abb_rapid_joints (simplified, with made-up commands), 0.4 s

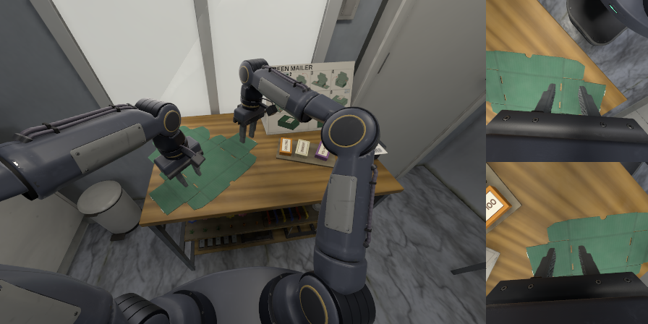R joints -5 45 28 55 -31 95 -11, 559 -97 131, -7 9 -99, -64 76 11, 40. L joints -26 12 2 100 -16 72 72, 396 99 130, 6 -8 -99, -64 76 -10, 41. Torso joints 348. Base. Camera 51 -11 560, 66 -9 -74, -14 -99 0
T_ROB_R: MoveAbsJ [-5.5,44.8,27.8,54.5,-30.8,95.0,-11.1], v10, fine, tool0;
T_ROB_R: g_MoveTo 40.3;
T_ROB_L: MoveAbsJ [-26.0,12.3,1.7,100.3,-16.5,71.9,72.5], v10, fine, tool0;
T_ROB_L: g_MoveTo 40.5;
Set_torso [347.6];
Set_base [0.0,0.0,0.0];

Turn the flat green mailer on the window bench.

T_ROB_R: MoveAbsJ [-5.8,44.7,27.8,53.5,-30.8,95.9,-11.3], v150, fine, tool0;
T_ROB_L: MoveAbsJ [-25.7,12.1,2.4,99.6,-16.5,72.9,72.7], v150, fine, tool0;
Set_torso [303.5];
Set_base [-0.1,-0.1,0.0];
